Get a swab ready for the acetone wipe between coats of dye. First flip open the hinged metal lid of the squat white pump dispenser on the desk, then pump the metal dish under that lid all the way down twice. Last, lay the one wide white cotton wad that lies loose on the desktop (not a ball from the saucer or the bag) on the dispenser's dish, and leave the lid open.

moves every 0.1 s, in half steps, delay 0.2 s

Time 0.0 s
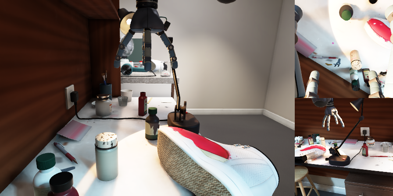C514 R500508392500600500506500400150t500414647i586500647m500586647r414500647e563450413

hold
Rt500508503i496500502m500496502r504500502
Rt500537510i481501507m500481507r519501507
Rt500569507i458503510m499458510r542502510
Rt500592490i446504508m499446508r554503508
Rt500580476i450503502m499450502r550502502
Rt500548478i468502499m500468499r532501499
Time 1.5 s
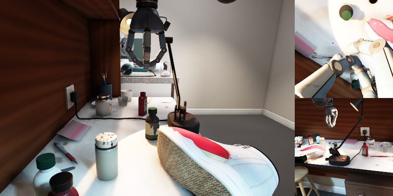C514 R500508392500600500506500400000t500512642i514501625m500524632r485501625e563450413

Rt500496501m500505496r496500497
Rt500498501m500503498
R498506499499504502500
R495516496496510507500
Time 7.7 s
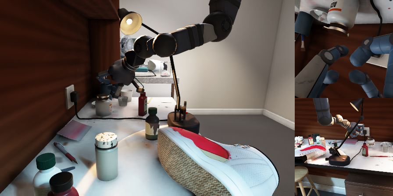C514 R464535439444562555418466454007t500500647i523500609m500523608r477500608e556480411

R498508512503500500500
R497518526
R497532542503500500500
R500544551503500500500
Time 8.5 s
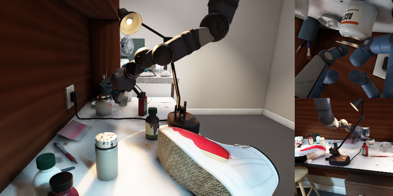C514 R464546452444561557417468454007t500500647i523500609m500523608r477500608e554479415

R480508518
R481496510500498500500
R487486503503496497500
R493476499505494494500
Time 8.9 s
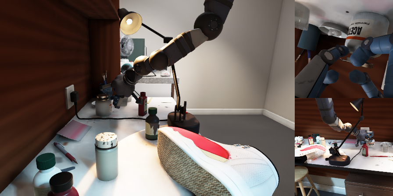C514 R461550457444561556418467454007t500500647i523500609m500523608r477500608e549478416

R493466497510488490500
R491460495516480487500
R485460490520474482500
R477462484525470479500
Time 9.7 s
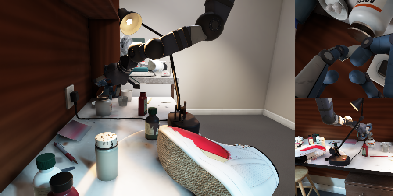C514 R453537454441560553432498427007t500500647i523500609m500523608r477500608e549478415

R474500481508490494500
R476502485503496497500
R491510495502492491500
R506518505503486487500
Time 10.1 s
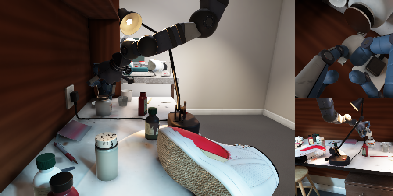C514 R447536449440560552441510420007t500500647i523500609m500523608r477500608e543476413

R526526516505480481500
R535528518506476477500
R533522517505478481500
R522514510503484487500
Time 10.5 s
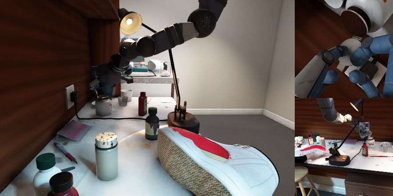C514 R449540451441566547452519414007t500500647i523500609m500523608r477500608e547477416

R513508506
R503502503501498498500
R500500500
hold
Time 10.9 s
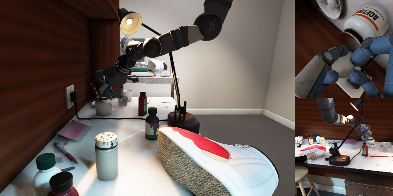C514 R454543452442569543463524411007t500500647i523500609m500523608r477500608e551479418

hold
R500504500
R500510500
R500516500
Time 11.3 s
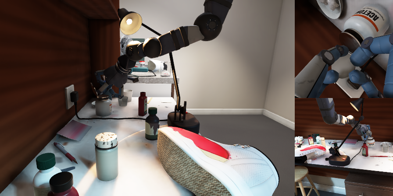C514 R454543452442569543463525411007t500500647i523500609m500523608r477500608e550478418

R500522500
R501524498
R504526498
R504526498
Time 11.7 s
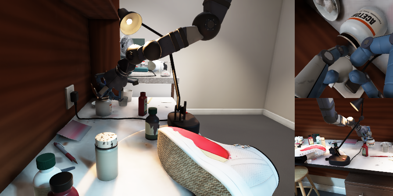C514 R453547453442569544462525411007t500500647i523500609m500523608r477500608e549478418

R505526497
hold
R508526496t500499501
Rt500499501
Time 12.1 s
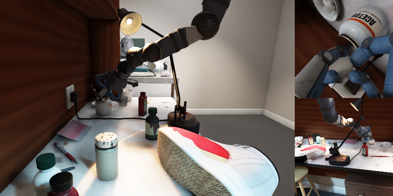C514 R453547453441567544461525411006t500501646i523500609m500523608r477500608e549478418

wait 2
R507518498t500498501
R507508498
R506494499
R504482501
R504484501
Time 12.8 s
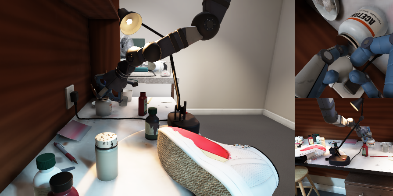C514 R453546452441568544462525411008t500499647i523500609m500523608r477500608e549478418

Rt500501500
R500504500
R502516501
R501524498
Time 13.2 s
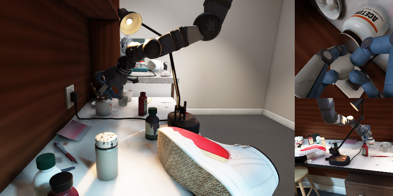C514 R453544452442569543463525411008t500499647i523500609m500523608r477500608e550478418

R501526498
R503526497
R505524497
R508524496
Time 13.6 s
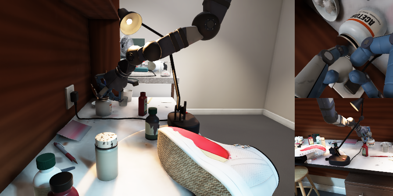C514 R453547453442568544462525411007t500501646i523500609m500523608r477500608e549478418

hold
hold
R507518498
R507508498
R509490495
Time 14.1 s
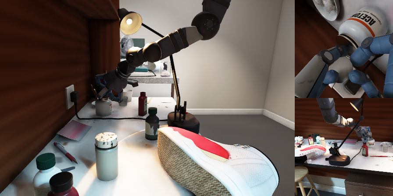C514 R453547452441568544462525411007t500500646i523500609m500523608r477500608e549478418

R513470490501500496500
R525456476
R530444463503500500500
R545448454
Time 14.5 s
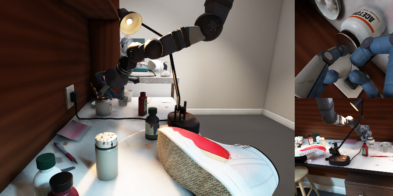C514 R456541450443569544463526411007t500500647i523500609m500523608r477500608e553479417

R546456453499500502500
R539470462497500500500
R527482476497500500500
R513492487
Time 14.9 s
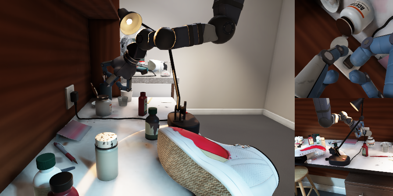C514 R465531441442569544463525411007t500500647i523500609m500523608r477500608e562481415

R505498497
hold
R500500500
Rt500499500m500500501r500500501
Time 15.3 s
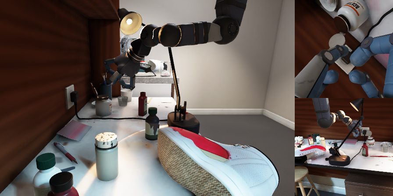C514 R467530439442569543463525410007t500500647i523500609m500523608r477500608e564481415

Rt500487504i507500513m500504511r494500513
Rt500461509i533500533m500520531r467500533
Rt500433505i565500533m500546538r435500533
Rt500430497i574500515m500556527r426500515
Rt500452492i558500494m500542510r439500493
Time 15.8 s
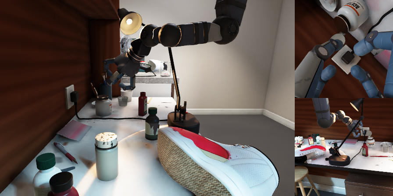C514 R467530439442569543463525410059t500465656i550500640m500540637r450500640e563481415

Rt500475492i531500487m500524499r466500486
Ri514500491m500510498r484500489
Ri508500495r493500494
R500500497t500503500i507500495m500499500
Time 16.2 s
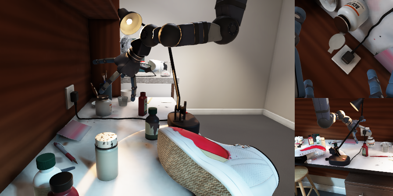C514 R467530439442569543463525411150t500416647i607500634m500584647r390500633e563481415

R501496486493500505500t500508500m500494500
R501492470487502513500t500511500m500490500
R507488447478502521500t500511500m500489500
R511480424469500526500t500508500m500489500
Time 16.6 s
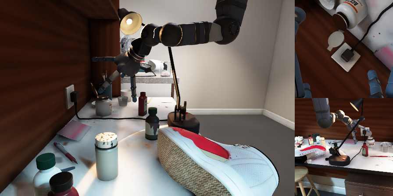C514 R467529436439569540461519410141t500422647i613500631m500579647r386500630e565481415

R518476411459500528500t500506500m500489500
R522470407454498527500t500504500m500489500
R529468407453496523500t500505500m500489500
R536466408451496522500t500506500m500489500
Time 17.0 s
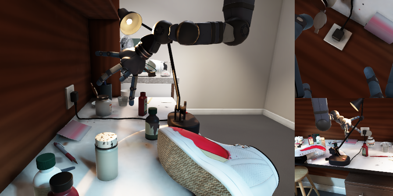C514 R470524417426564522460485409119t500432647i612500631m500566647r386500630e576482420

R540464409449496515500t500507500m500489500
R545464410447492511500t500508500m500489500
R551466412448490507500t500508500m500489500
R559470414449490500500t500508500m500488500
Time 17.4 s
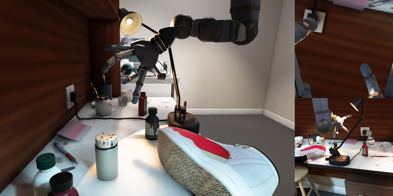C514 R478516397418558496467448421098t500439647i612500631m500554647r386500630e587481427

R563472412448488494500t500507500m500488500
R569476415449486490500t500507500m500488500
R577482421453484485500t500508499m500488499
R583486423457484480500t500510499m500494499
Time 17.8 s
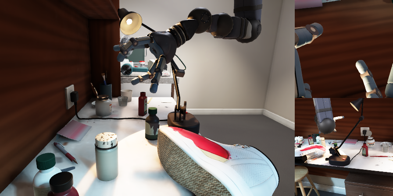C514 R492510378422554469469423444076t500448647i612500631m500540647r386500630e594478436

R589492428462484474500t500511500m500494500
R593496434464484471500t500511500m500496500
R598502443468484469500t500511500m500496500
R603508450472484464500t500503499m500495499
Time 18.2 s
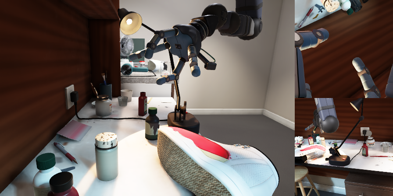C514 R511508362436554445460416464056t500461647i612500631m500532647r386500630e598475444

R607514458475486461500t500511496i500499500m500481493r503500503
R607520463477490458500t500502500i502500498m500499500r499500499
R605526472478492454500t500502501m500503501e516490515
R599530477479496452500t500499501m500504502r499500499e521490506
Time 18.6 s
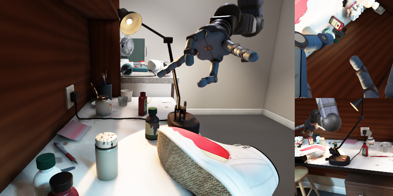C514 R533510353457557430440424475034t500471644i612500632m500521643r387500630e601472450

R591538486482502449500t500501501i504500497m500505502r497500498e511490512
R578542493482508449500m500503501e499492517
R565550499484514451500i503500497r498500498e493494518
R550558505485518452500i501500499e486496517
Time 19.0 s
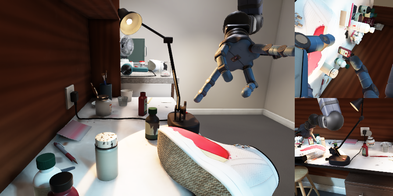C514 R553518350477558422416448486042t500470646i614500630m500528646r386500630e603470453

R531566512488524454500e482498516
R514576524490530458500e480500515
R495584537491534464500e460502524
R482588550493538471500e449502525
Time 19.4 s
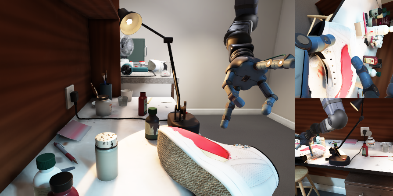C514 R560532352482557420402479507043t500470647i615500629m500530647r385500629e599469456

R472582560494536479500
R471572561494532485500
R477552551495522491500
R481532536498514496500
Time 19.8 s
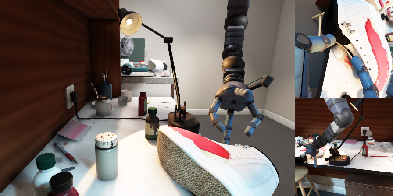C514 R555550364472556422406498533043t500470647i615500629m500530647r385500629e590470460

R490516518498508499500
hold
hold
hold
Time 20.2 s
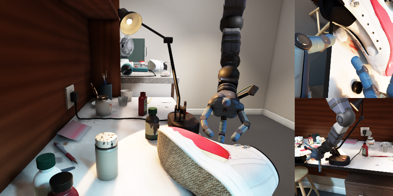C514 R553554369468555423408500539043t500470647i615500629m500530647r385500629e588470460

B500501500
B503508500
B509518500
B512523500
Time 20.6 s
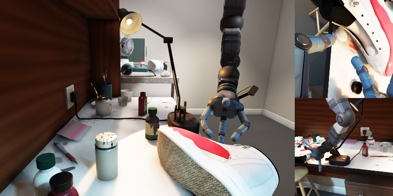C514 R553554369468556423408500539043t500470647i615500629m500530647r385500629e588470459

B509518500
hold
hold
hold
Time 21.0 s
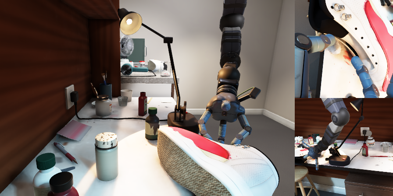C514 R549554360468555423408500539043t500470647i615500629m500530647r385500629e584470452

hold
hold
hold
R500508497
R497516495
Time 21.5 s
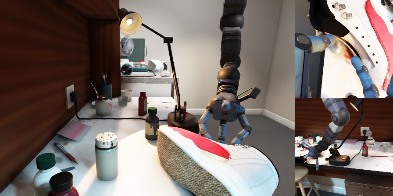C514 R549554361468556423408500539043t500470647i615500629m500530647r385500629e585470452

R493526489
R491536485
R492538481
R494534482
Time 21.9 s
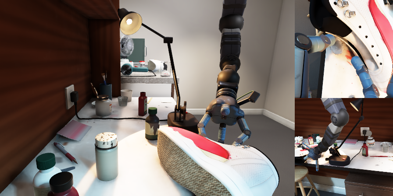C514 R548558360468555423408500539043t500470647i615500629m500530647r385500629e581473448

R493528487
R494522488
R496514492
R497508495
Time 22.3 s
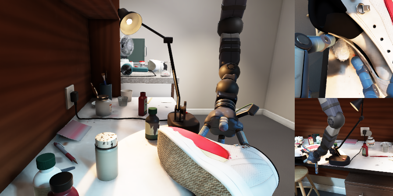C514 R547565356468555423408500539043t500470647i615500629m500530647r385500629e578476441

R497504497
hold
hold
Rt500502500m500498500
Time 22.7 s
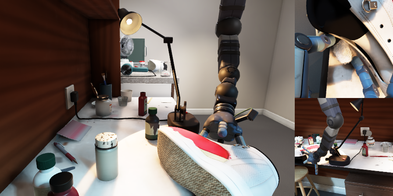C514 R546567355468555423408500539043t500471647i615500629m500530647r385500629e577477439

Rt500505500m500495500
Rt500509500m500491500
Rt500510500m500489500
Rt500511500m500488500
Rt500503499m500497499
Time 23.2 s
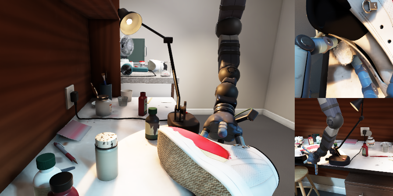C514 R546567355468556423408500539028t500478647i615500629m500523647r385500629e577477439

Rt500505498i497500503m500492497r503500503
Rt500505498i494500505m500492497r506500505
Ri494500505r506500505
R502496504i494500505m500495498r506500505
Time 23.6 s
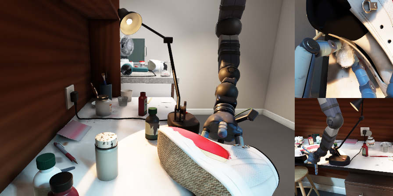C514 R546567355468556423408500539013t500485645i613500631m500514645r387500631e577477439

R504490511t500502499i494500505r506500505
R509480523t500503499i494500505m500497499r506500505
R513470534
R517460542i498500501r502500501
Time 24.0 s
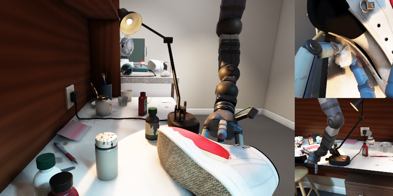C514 R547564357468556423408500539006t500488645i606500637m500510644r394500636e579475443

R519456544t500502499i499500500m500497499r501500501
R518464535t500503499m500496498
R511474522t500504498i496500503m500495497r499500500
R505486509i493500504m500494497
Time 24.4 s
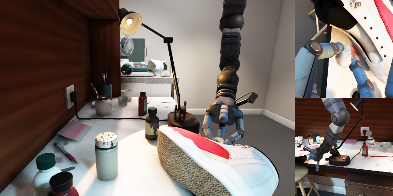C514 R551556366468556424408500539004t500489645i603500638m500509644r398500640e586469454

Rt500504498r501500500
Ri498500501r503500502
Ri497500502r505500503
R500498500t500505498i496500502m500494497r505500503
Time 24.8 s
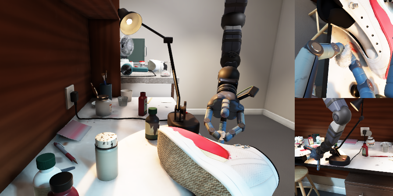C514 R552554367468556423408500539002t500490644i596500642m500508643r399500640e587468455

R497488500499506494500i496500502r503500501
R496472502502514488500i499500500r502500501
R490446502500524484500t500505497i498500500m500493496r503500501
R479422501498532483500i498500501r504500502
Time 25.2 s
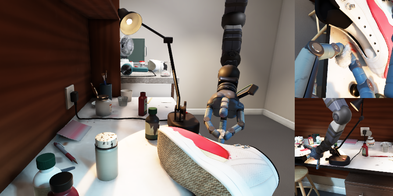C514 R551551367466557425410504543002t500490645i593500644m500508643r404500642e590466456

R458414502500536487500t500506497i497500501m500492496
R437416505501538496500r504500502
R419426514499538504500i498500501
R410436522501538508500
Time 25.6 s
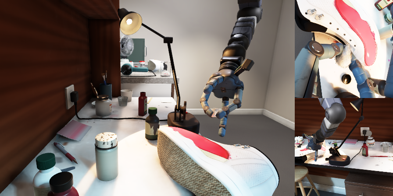C514 R542534368453561436425511565001t500491645i590500645m500508643r408500644e608461453

R404444533501536511500
R404448538503536513500r501500500
R406452550503538513500
R410456553503538513500
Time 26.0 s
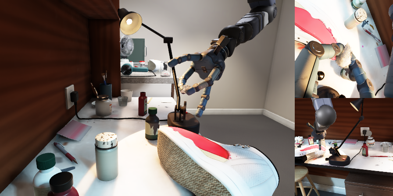C514 R522521376434557452445506583001t500491645i590500645m501508643r410500645e612463446

R413462566503538513500
R415468573504538511500e505526421
R421480575505538507500e505528396
R423490576505536504500
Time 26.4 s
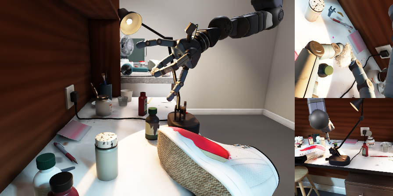C514 R503513389418552474470500595001t500491645i590500645m501508643r410500645e613468433

R426504582504534501500
R426518584506534499500
R427532583507530495500
R429540581506526492500
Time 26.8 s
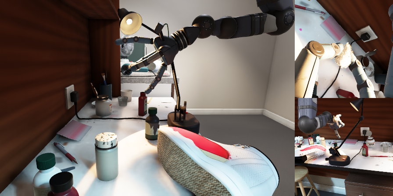C514 R486513406414551498495497600001t500491645i590500645m501508643r410500645e606475417

R433548582506522489500
R437552583506520487500
R442552584504518485500
R447550588503516487500
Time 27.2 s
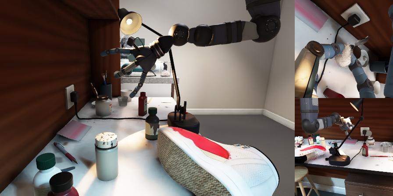C514 R471523425419557515512492599001t500491645i590500645m501508643r410500645e588480410

R454544591501514486500
R462536591500514487500
R472524575500512490500
R484516551501508493500
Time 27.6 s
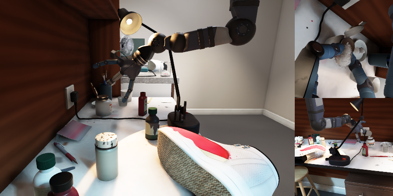C514 R461533445427564524522489597001t500491645i590500645m501508643r410500645e570482411

R493508525
hold
R500500500
hold
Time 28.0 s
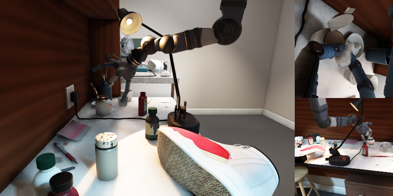C514 R459536452430567526525488596001t500491645i590500645m501508643r410500645e565482413

R500500500
R497504500
R490508502
R481516505
R474524507
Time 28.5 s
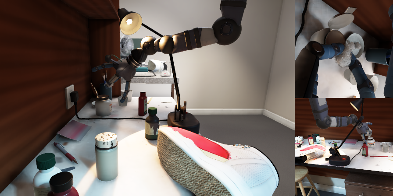C514 R458537452430567526525488596001t500491645i590500645m501508643r410500645e564482413

R472526509
R475524508
R482522506
R489520504
